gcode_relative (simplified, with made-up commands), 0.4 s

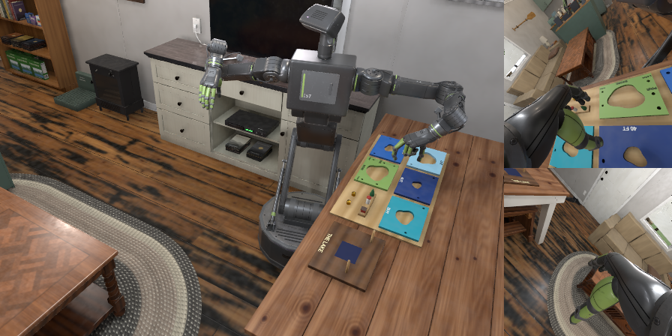R 299 -418 1089, 0 0 -100, 100 0 0, 96, tips 15 -12 123, 21 106 124, 4 106 125, -13 107 122, -28 104 102. L 363 391 998, 1 -5 -100, -17 98 -5, 77, tips 15 -1 124, 24 -93 126, 6 -93 125, -10 -40 66, -21 -39 60. Base. Camera 1731 111 1829, -79 -20 -58, -26 97 2

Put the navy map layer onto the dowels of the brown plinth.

T1 G91 G1 X0.4 Y0.5 Z0.1
T2 G91 G1 X-13.1 Y91.3 Z-49.5 A-0.1 B-0.1 C-17.6 S77.8
